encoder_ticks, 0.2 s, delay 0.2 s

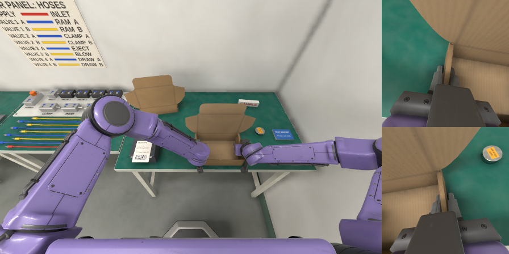R joints 98 52 41 115 -144 -55 117, 520 -251 28, 63 -2 -77, 0 -100 3, 17. L joints 101 -7 41 92 38 61 -74, 521 -25 27, 62 2 -78, -1 -100 -3, 17. Torso joints 770. Base. Head 0 52. Camera 120 0 699, 62 0 -78, 0 -100 0
3169,2640,2512,3354,411,1424,3379,17,3201,1967,2514,3094,2475,2745,1205,17,770,0,0,2048,2047,2639

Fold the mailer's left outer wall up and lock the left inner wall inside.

3146,2596,2511,3333,429,1349,3399,23,3189,1917,2485,3052,2499,2783,1162,23,768,0,0,2048,2047,2638
